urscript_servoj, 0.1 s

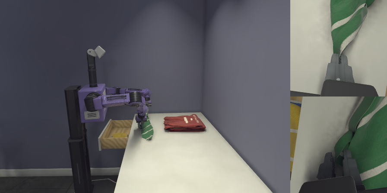R joints 97 10 60 94 -60 -43 -16, 420 105 824, -7 43 -90, 99 17 0, 18. L joints 65 65 111 93 -47 -97 -45, 507 283 891, -7 -43 -90, -99 15 0, 2. Torso joints 735. Base. Camera 283 -1547 1456, 11 97 -21, 99 -12 -3
servoj([1.6952, 0.1708, 1.0477, 1.6429, -1.0448, -0.7547, -0.2849]) # right
rq_move(205) # right
servoj([1.1298, 1.1295, 1.9294, 1.6257, -0.8127, -1.6846, -0.7859]) # left
rq_move(248) # left
set_torso([0.735])
set_base([0.000, 0.000, 0.0000])

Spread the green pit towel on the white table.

servoj([1.6913, 0.1641, 1.0444, 1.6389, -1.0498, -0.7483, -0.2830]) # right
servoj([1.1302, 1.1289, 1.9291, 1.6248, -0.8117, -1.6860, -0.7855]) # left
rq_move(252) # left
set_base([0.000, 0.000, -0.0002])
